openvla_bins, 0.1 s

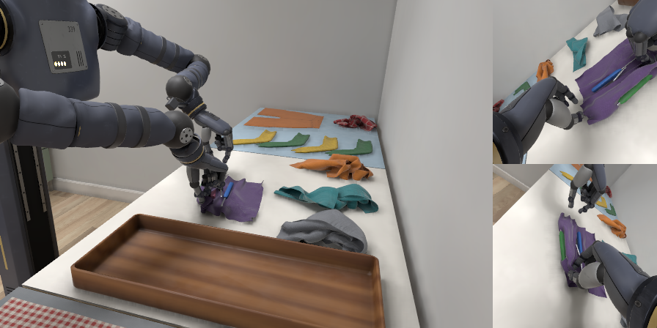R -101 79 859, -1 93 37, 50 -31 81, 0, tips 16 41 123, 16 55 124, 7 45 63, -10 43 56, -22 42 51. L -78 -16 1026, 4 94 33, -98 -3 21, 9, tips 15 -30 124, 15 -64 125, 6 -44 74, -10 -40 66, -22 -39 59. Base. Camera 401, 4 -94 -34

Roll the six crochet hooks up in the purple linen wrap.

128 128 128 128 127 128 0 128 128 128 128 128 128 128 128 128 128 128 128 128 128 128 126 129 124 128 126 125 26 128 128 128 128 128 128 128 128 128 128 128 128 128 128 128 128 128 128
